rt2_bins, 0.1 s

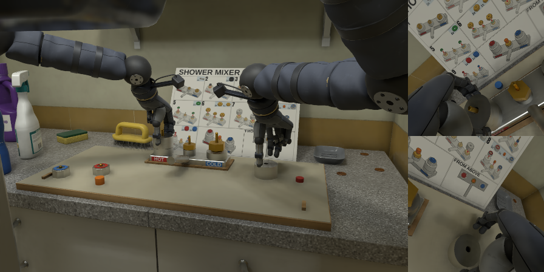R 544 -217 69, -1 0 -100, 94 -34 -1, 72, tips 15 3 124, 24 91 125, 7 90 125, -10 40 66, -22 39 59. L 608 80 86, 0 0 -100, -100 6 0, 52, tips 15 -13 124, 24 -80 125, 6 -80 126, -11 -42 56, -22 -42 51. Camera -262 -254 335, 94 23 -26, 23 -97 -1

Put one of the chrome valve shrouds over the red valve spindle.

0 128 128 125 128 128 128 91 128 130 128 128 125 128 128 126 128 128 128 128 128 128 128 128 128 127 128 128 128 155 127 132 128 128 126 128 128 126 129 128 128 128 128 128 128
